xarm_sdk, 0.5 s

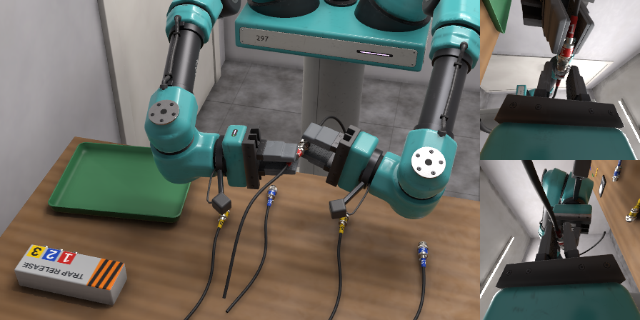R 813 70 164, -9 99 8, 1 9 -100, 14. L 758 93 163, -16 -97 19, 4 19 98, 27. Camera 1674 272 897, -73 -24 -64, -30 95 -2
right.set_servo_cartesian([812.7, 70.4, 163.9, -85.1, -0.8, 5.3])
right.set_gripper_position(130)
left.set_servo_cartesian([757.7, 92.5, 163.3, 78.8, 0.3, -9.7])
left.set_gripper_position(243)

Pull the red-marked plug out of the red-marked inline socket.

right.set_servo_cartesian([812.7, 70.4, 164.1, -85.1, -0.8, 5.3])
right.set_gripper_position(0)
left.set_servo_cartesian([751.3, 93.0, 164.5, 88.3, -0.3, -5.1])
left.set_gripper_position(212)
